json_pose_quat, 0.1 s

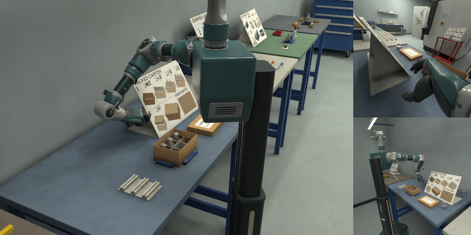R 315 -444 112, -14 -58 -80, -97 -8 23, 66, tips 15 6 124, 23 87 125, 7 87 125, -10 40 66, -22 39 60. Base. Camera 266 1119 878, -8 -90 -43, -100 8 0
{"arm": {"position": [0.315, -0.444, 0.112], "rotation": [0.283, 0.722, -0.614, 0.143], "gripper": 0.066, "thumb": [0.015, 0.006, 0.124], "index": [0.023, 0.087, 0.125], "middle": [0.007, 0.087, 0.125], "ring": [-0.010, 0.040, 0.066], "little": [-0.022, 0.039, 0.060]}, "base": [0.000, 0.000, 0.000]}

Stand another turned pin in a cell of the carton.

{"arm": {"position": [0.355, -0.484, 0.113], "rotation": [0.331, 0.731, -0.571, 0.176], "gripper": 0.067, "index": [0.023, 0.088, 0.125], "middle": [0.007, 0.086, 0.125], "little": [-0.021, 0.039, 0.060]}}
